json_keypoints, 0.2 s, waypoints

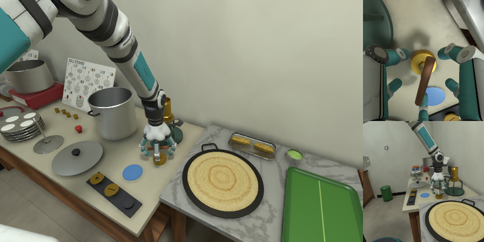R 623 -70 826, -1 0 -100, -93 38 1, 84, tips 0 -50 147, 48 -15 146, 30 41 146, -30 41 147, -47 -15 146. Base. Camera 104 -274 1383, 79 16 -59, 20 -98 0
{"arm": {"points": [623.9, -70.0, 945.8, 671.3, -89.4, 825.4, 574.9, -50.1, 826.1], "thumb": [0.0, -49.7, 146.5], "index": [47.9, -15.5, 146.5], "middle": [29.6, 40.6, 146.4], "ring": [-29.6, 40.6, 146.8], "little": [-47.4, -15.4, 146.4]}, "base": [0.0, 0.0, 0.000]}

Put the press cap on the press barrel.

{"arm": {"points": [622.9, -69.4, 910.2, 662.2, -83.3, 790.2, 583.8, -55.3, 790.2], "thumb": [0.0, -37.6, 146.5], "index": [36.9, -11.5, 146.5], "middle": [22.6, 31.1, 146.4], "ring": [-22.6, 31.1, 146.8], "little": [-36.4, -11.4, 146.4]}}
